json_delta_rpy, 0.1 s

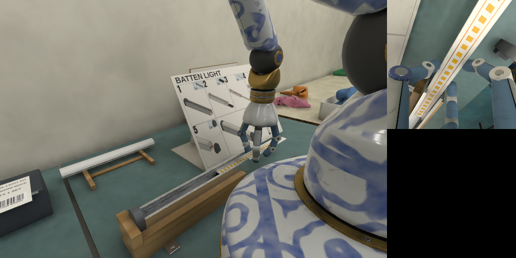R 154 -297 62, 2 1 -100, -77 64 -1, 38, tips 0 -27 147, 23 14 146, -24 14 147. Base. Camera 218 228 351, 19 -90 -38, -98 -19 -5

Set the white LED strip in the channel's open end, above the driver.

{"arm": {"grip": 0.28, "thumb": {"thumb_x": 0.0, "thumb_y": -2.2, "thumb_z": 0.1}, "index": {"index_x": 1.0, "index_y": 1.5, "index_z": 0.0}, "middle": {"middle_x": -1.0, "middle_y": 1.5, "middle_z": 0.0}}}
